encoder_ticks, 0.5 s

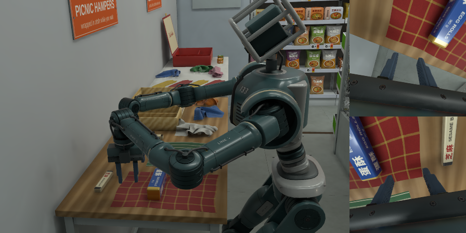R joints 79 -1 -75 59 73 -97 -32, 530 39 85, 0 0 -100, 100 0 0, 62. L joints 74 44 -66 93 79 -103 -34, 497 235 109, -1 1 -100, -98 -19 1, 40. Torso joints 358. Base. Camera 170 1281 706, 15 -93 -34, -99 -14 -4
2948,2036,1200,2724,2874,940,1681,62,2887,2545,1297,3107,2944,872,1666,40,358,0,0,2048

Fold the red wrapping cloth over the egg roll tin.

2920,2035,1187,2684,2853,979,1645,62,2866,2434,1256,2959,2883,942,1508,40,358,0,0,2048
